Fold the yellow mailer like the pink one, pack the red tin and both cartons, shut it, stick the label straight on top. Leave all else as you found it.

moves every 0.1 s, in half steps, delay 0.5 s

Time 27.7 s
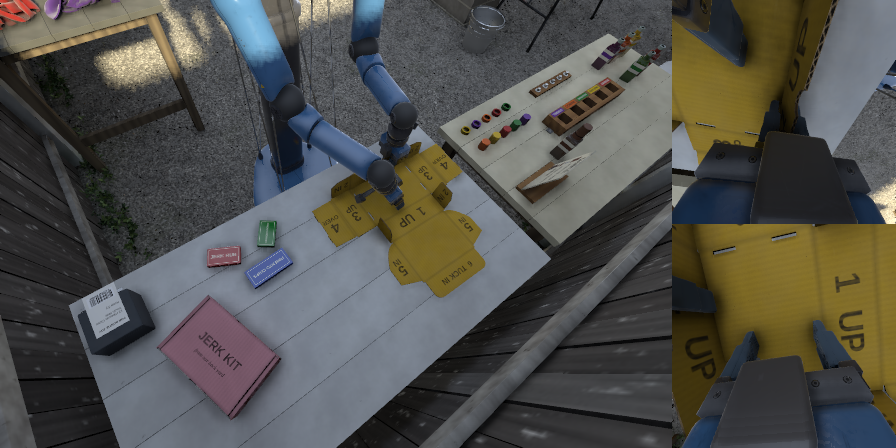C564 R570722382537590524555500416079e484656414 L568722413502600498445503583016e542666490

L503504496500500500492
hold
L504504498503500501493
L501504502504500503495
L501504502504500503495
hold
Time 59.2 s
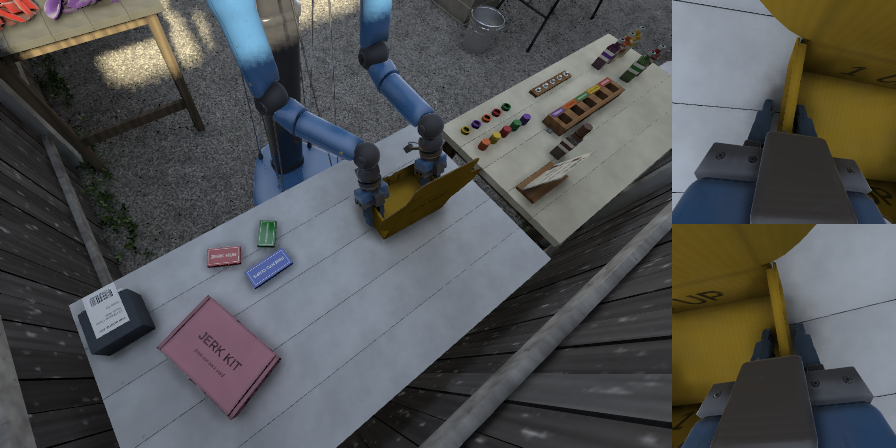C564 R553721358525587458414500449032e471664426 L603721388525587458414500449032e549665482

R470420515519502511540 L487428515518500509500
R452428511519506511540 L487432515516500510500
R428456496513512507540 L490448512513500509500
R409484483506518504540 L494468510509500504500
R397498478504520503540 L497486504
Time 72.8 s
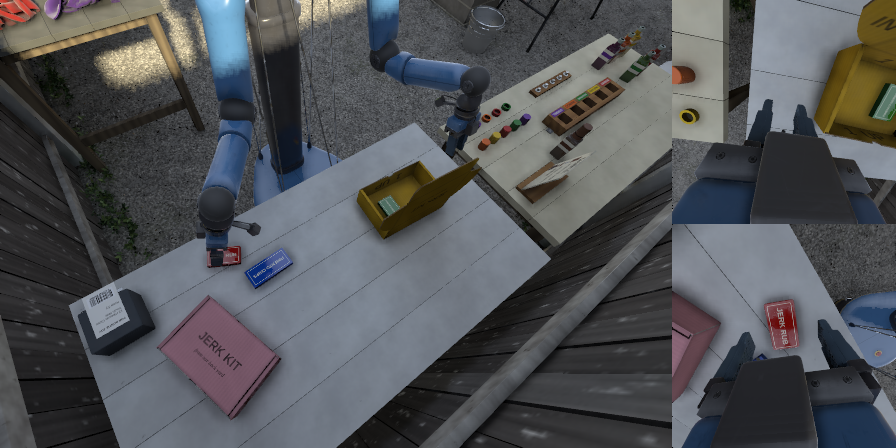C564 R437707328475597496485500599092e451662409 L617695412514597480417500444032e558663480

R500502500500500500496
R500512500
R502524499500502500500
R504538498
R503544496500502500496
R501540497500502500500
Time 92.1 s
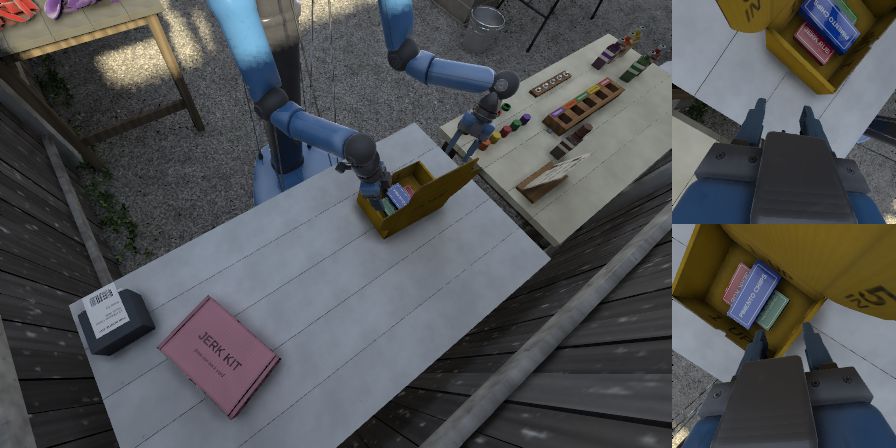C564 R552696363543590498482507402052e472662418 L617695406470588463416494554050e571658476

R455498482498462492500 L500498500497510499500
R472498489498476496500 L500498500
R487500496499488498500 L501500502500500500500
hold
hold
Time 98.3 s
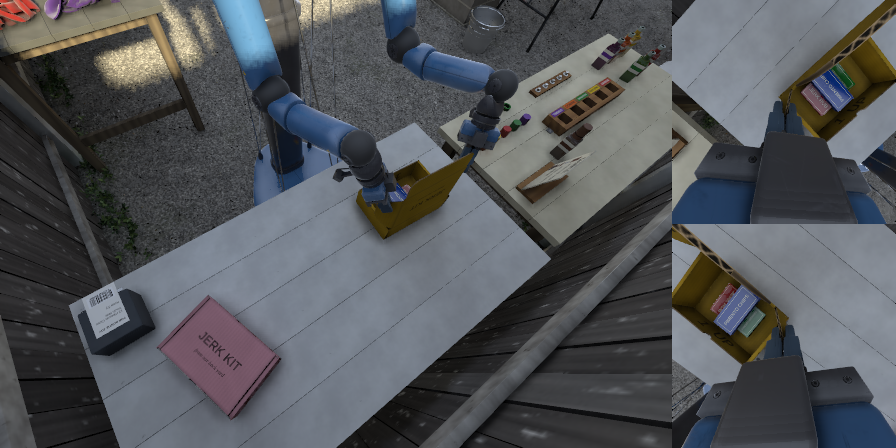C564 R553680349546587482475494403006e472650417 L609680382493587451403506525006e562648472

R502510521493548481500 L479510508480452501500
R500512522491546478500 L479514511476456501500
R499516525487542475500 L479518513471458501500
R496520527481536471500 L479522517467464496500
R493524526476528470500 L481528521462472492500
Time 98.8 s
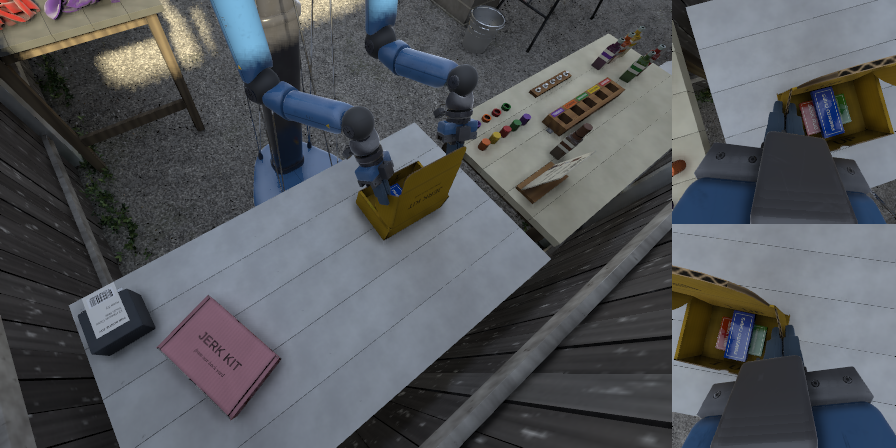C564 R553681354543580457436493423006e466653427 L604681385516580442402506481006e551653483

R489530523470516470500 L484534521460484487500
R487532522467506474500 L487536522461494484500
R489526519472502480500 L489532519469498487500
R492518511479500486520 L493524513479500490500
R497508504 L496516504491500496500
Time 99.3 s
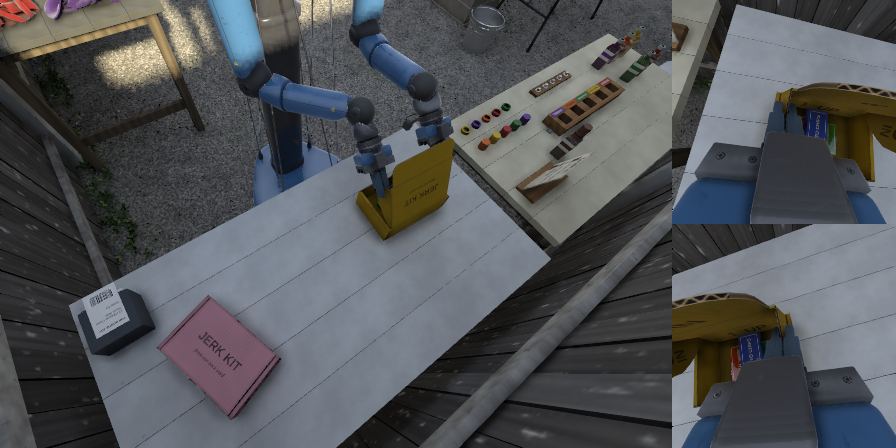C564 R552685361536563431410503456006e459655435 L599684388543563435418497442006e540655498

L498510501498500501500
hold
R500500500 L501506502
hold
R501500502
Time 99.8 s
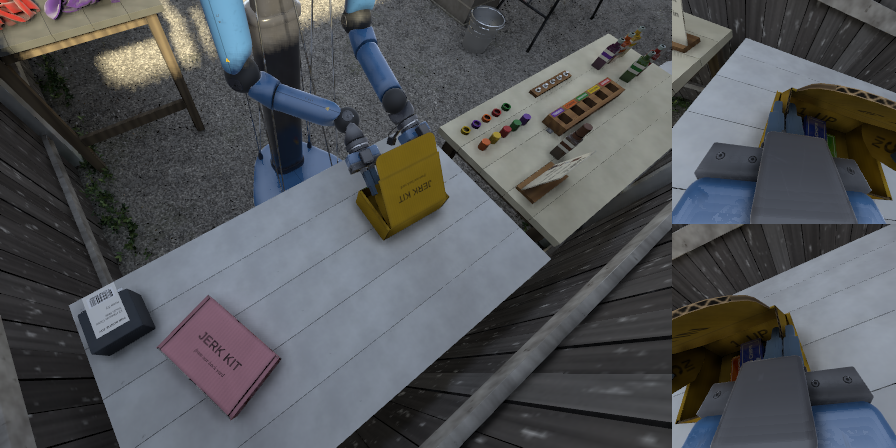C564 R550692366541533415409512460006e451655439 L595691393554533423421488440006e535655511

R496492509503496505500
R488482517506492513500
R479470524510486520500
R472464530511482526540
R469468522505476529540
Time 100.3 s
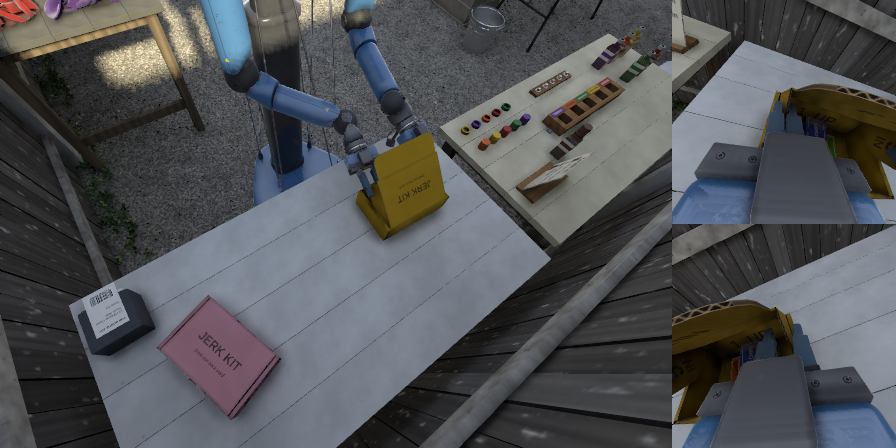C564 R550692366542532415409512460027e451655439 L595692393554531422421488440006e535655511

R465476506495470530540
R460484487480464528540
R458494474473460527540
R462498474473462522540
R471498479476466519500
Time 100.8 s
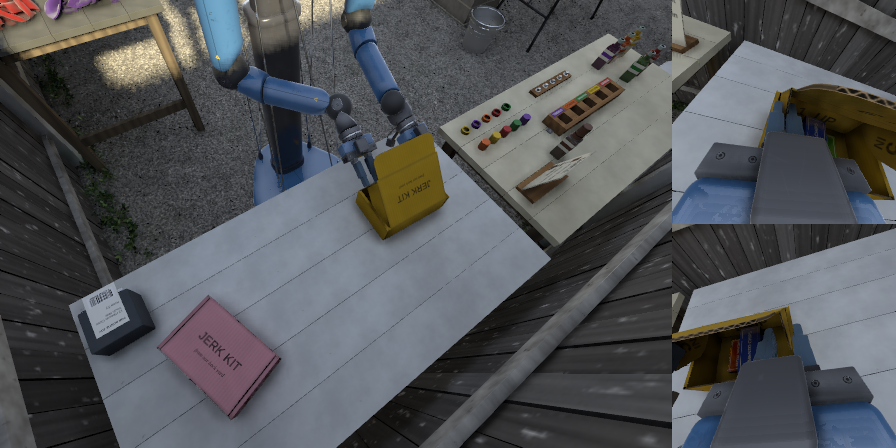C564 R545685373545545423414500450026e443655441 L595692393554531422421488440006e535655511

R476500483479470515500
R487502487483472511500
R500504491486472507500
R507506492487472504500
R508508494488472504500
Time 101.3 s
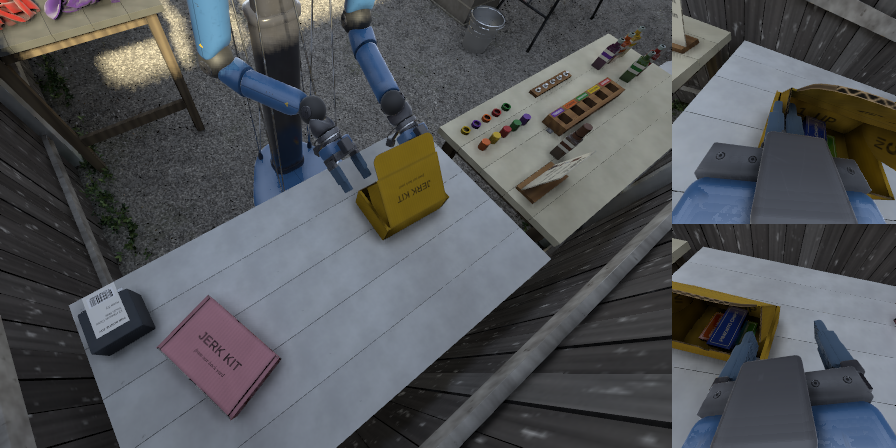C564 R534683368559544433439470427089e432653449 L595692393554531422421488440006e535655511

R511508495487470502500
R514510497487466502500
R514508497487466502500
R514508497485462501500
R518512496483452502500
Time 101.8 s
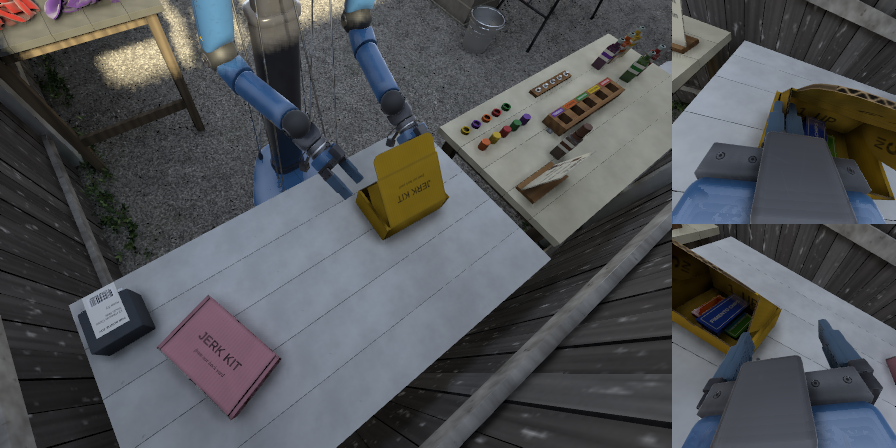C564 R532684365572540444463455419093e434653455 L595692393554531422421488440006e535655511

R520514495481444503500
R518516496479442502500
R519516497479444502493
R521516501481446503500
R529512508486458503500
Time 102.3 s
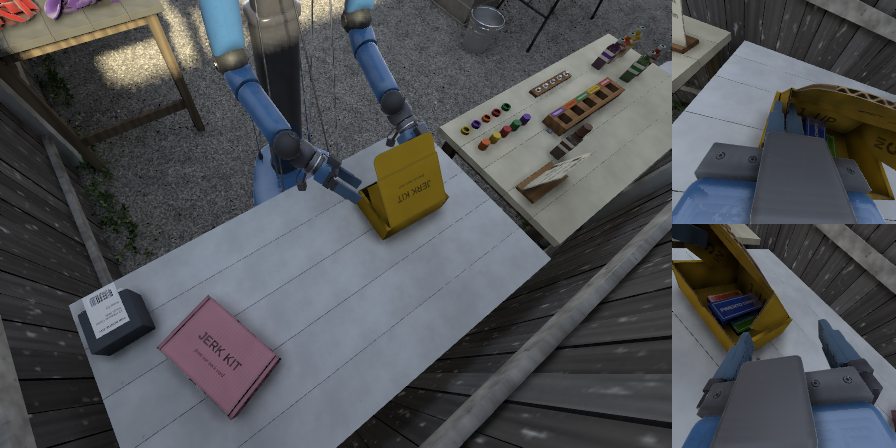C564 R536687364587535466491444418093e441654452 L595692393554531422421488440006e535655511

R541506520492478502500
R547502526
R538500523500498500500
R526500516500500500470
hold
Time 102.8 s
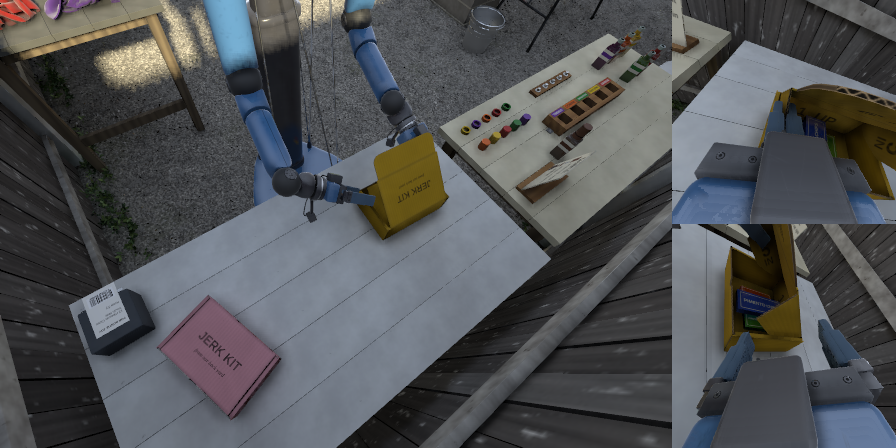C564 R541691363594534508531430436093e453655432 L595692393554531422421488440006e535655511

hold
R500500500
hold
hold
R500500500500500500490 L502504499501500502520
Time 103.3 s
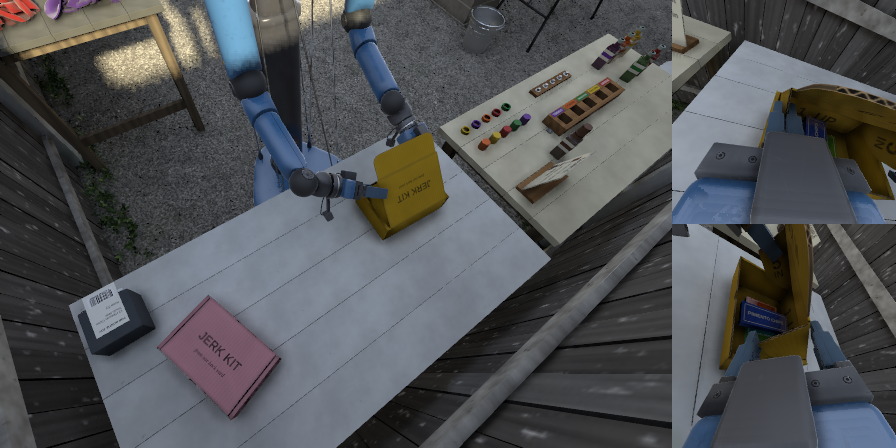C564 R551692369593535513536429440065e456655428 L595692393554531422421488440006e535655511

hold
hold
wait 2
L500500500
L498496505504500500500
L496488513511504499500
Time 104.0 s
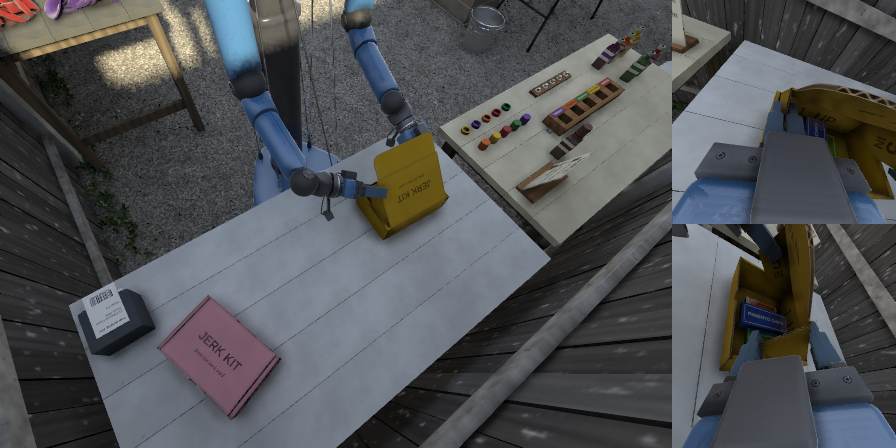C564 R551692369593535513535429440064e456655428 L595692393554532422421488440023e535655511

L491478522515510499500
L488472530521514498500
L487468533525516496534
L496472533525522492500
L509478531523528484500
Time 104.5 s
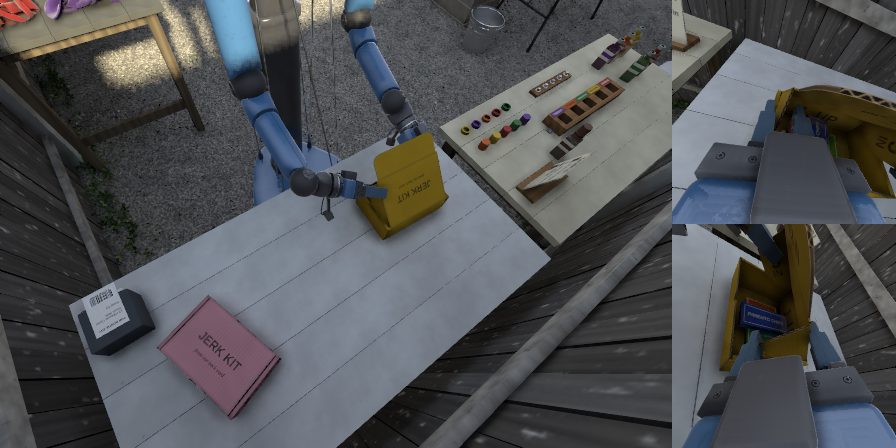C564 R551692369593535513535429439064e456655428 L595691394553535423420490441026e534654512

L521486523515532477500
L531494518508532471500
L536498518505532470500
L537496515507534470500
L537492515509536469500
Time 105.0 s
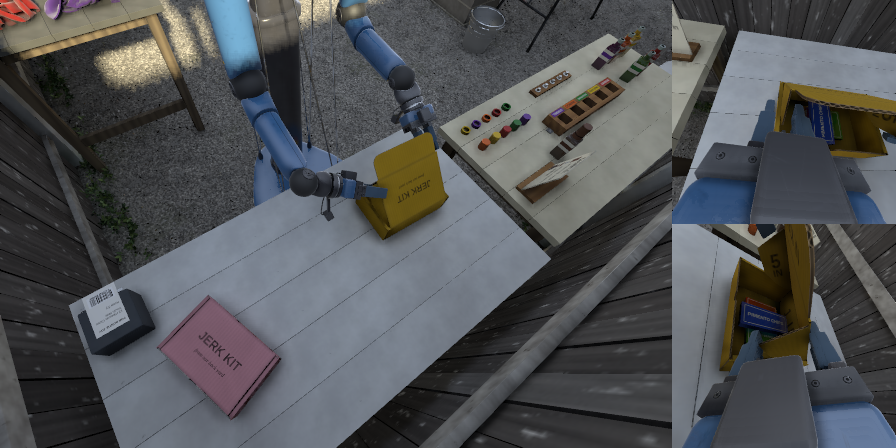C564 R551692369593535513535429439064e456655428 L593684402543548423412505453026e530653517

L526482503515540472500
L514470488525544479500
L507462479534546483500
L503460474538544487500
L498460474539542489500
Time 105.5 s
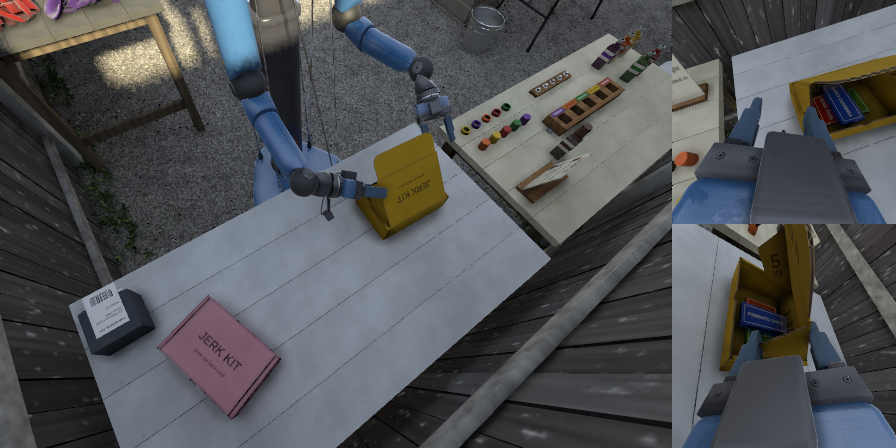C564 R551691369593535513535429439064e456655428 L602682408530545416407532484060e526653513

L499460476539542489500
L496458475538544487500
L490458471538542487500
L464470464530530492500
L433486455517516494500
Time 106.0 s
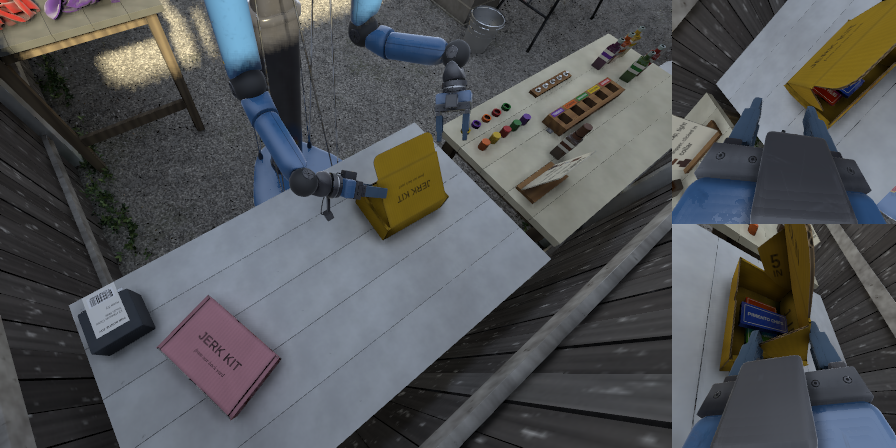C564 R551691369593535513535429439064e456655428 L605673403505564424417545533060e540655499

L416496453508508494500
L413502456504502496500
L423512471
L435522486501500497500
L445528494502500495500
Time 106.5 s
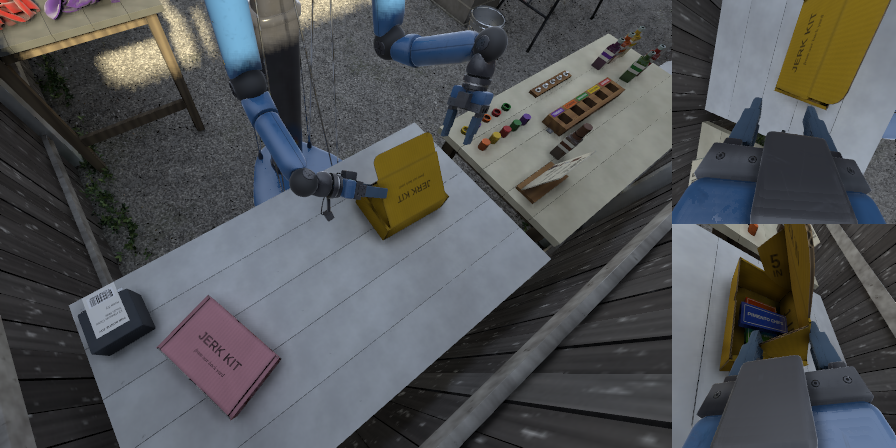C564 R551691368593535513535429439064e456655428 L600664395490585449439536571060e558651479

L450534498504500494500
L456544497506500490500
L463556494508500485500
L479562486510500479500
L496566479511500477500
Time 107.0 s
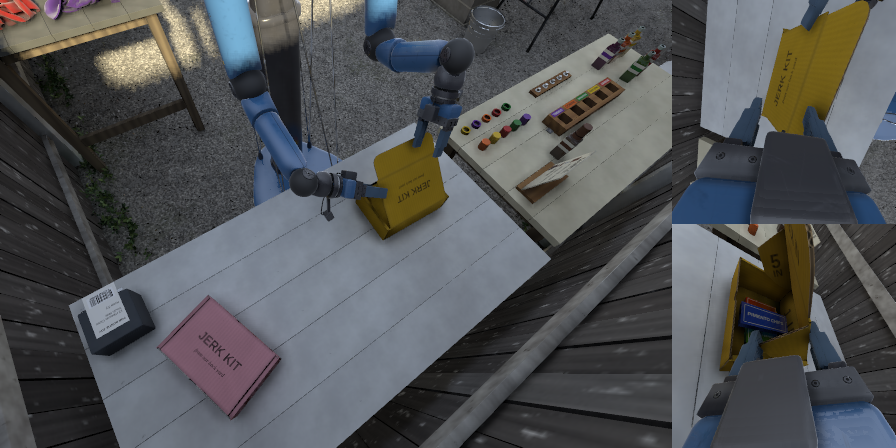C564 R551692369593534513535428440064e456655428 L577668386494588453443536574060e550652478

L505560475516500483500
L509554478522500491500
L510544479521500496500
R503498501500498500522 L512532483516500501500
L507516492510500502500
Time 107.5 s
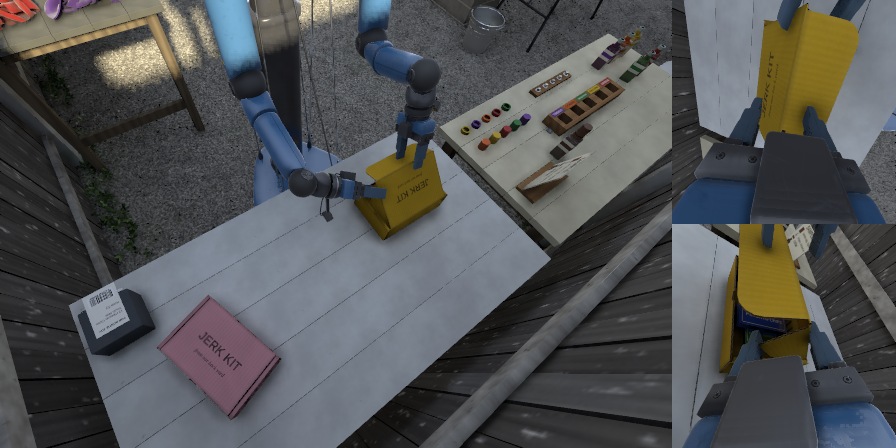C564 R550692368593534513534428440064e456655428 L571679384508591460449538577060e545653480

L504506498
hold
L502500499500500500497
L502502499500500500508
hold
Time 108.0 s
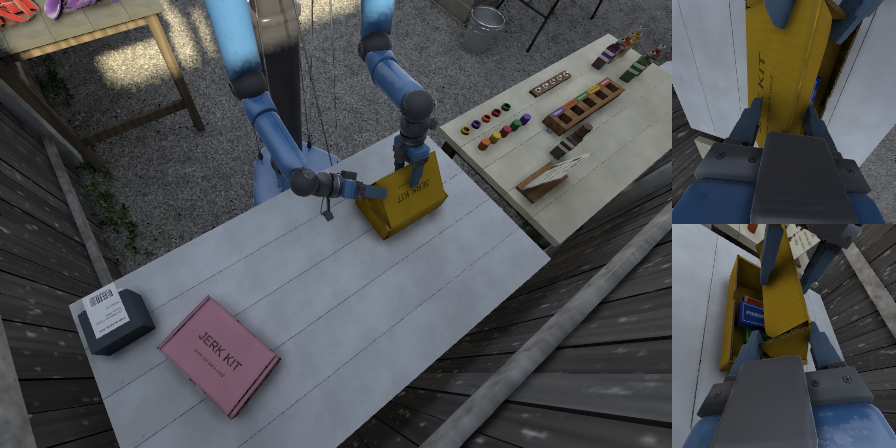C564 R551692368593535513535428440064e456655428 L572690379513596477451526583061e546650470

R492500493 L502502499
R479500486
R464500478
R453500470
R457500472 L500508504
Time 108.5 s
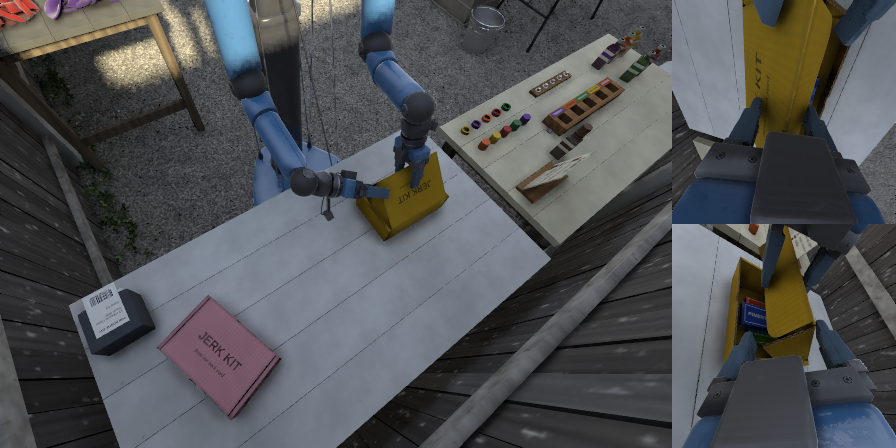C564 R551691369593535513536428440086e456655428 L572691379513597478451526583061e547650468

R470500479 L496514509
R483500488 L493522513
L493526513503500501500
L495530512
L495534512
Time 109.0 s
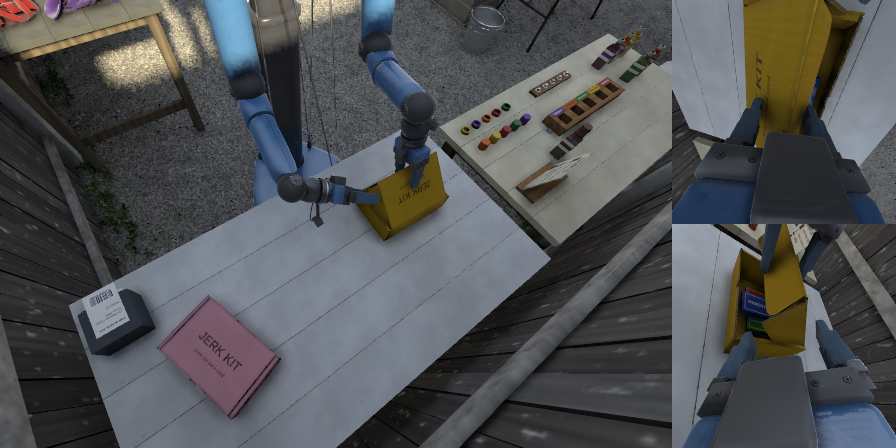C564 R542692363593535513535428440086e456654427 L572691379513597477451526583059e547650468

L496532509505500502500
L497526508
L498518505
hold
hold
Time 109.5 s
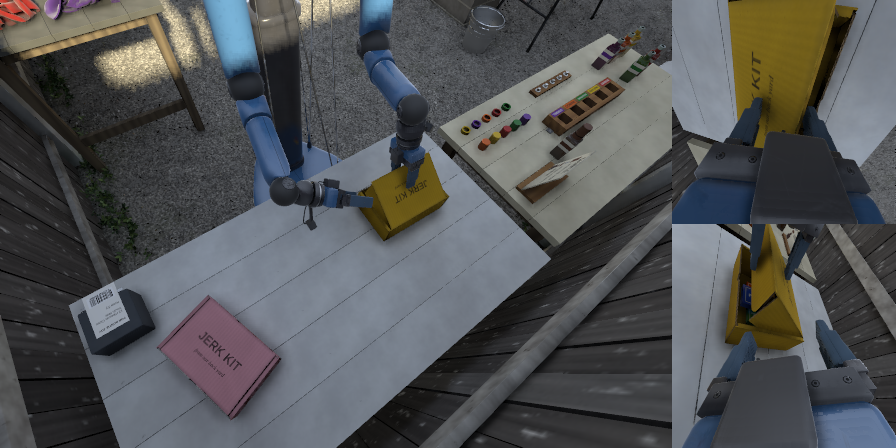C564 R539691361593535513536428440086e455654426 L571696382513596477451527583060e546651472

hold
R487496496506502499460 L495506507506500504534
R470492493514506497460 L487508515512498505500
R446486487526510494460 L483508520513496507500
R424480482538514490500 L483506520513498507500
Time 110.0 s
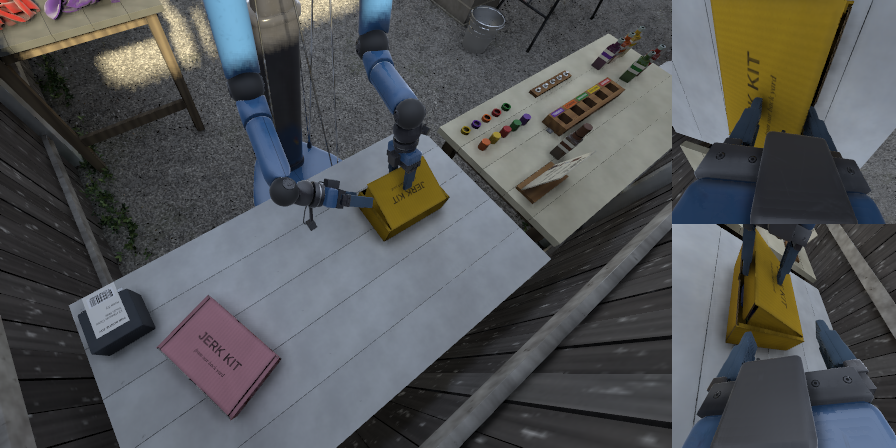C564 R539692361593535513536428440086e455654426 L570700383513597478450525583060e545652474

R411476479546518488460 L487508515515500508500
R408474477550522488466 L495512507516500510500
R410476476552522487500 L499518503517500512500
R416478475554522487500 L500526500517500512500
R419478476555522488500 L500526500516500510500
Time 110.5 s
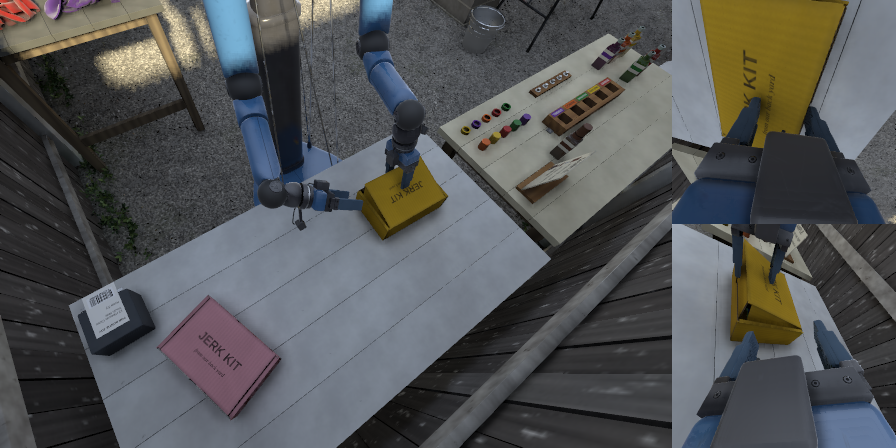C564 R530689359595530513529437428074e454654426 L568701386510598484448519583072e545651473

R421480477555520488500 L500522500513500507500
R424480478554522487500 L500512500
R424480478554522487500 L499510503504500503500
R425482475554522487500 L501496502
R428482473554522487500 L503478501504498503460
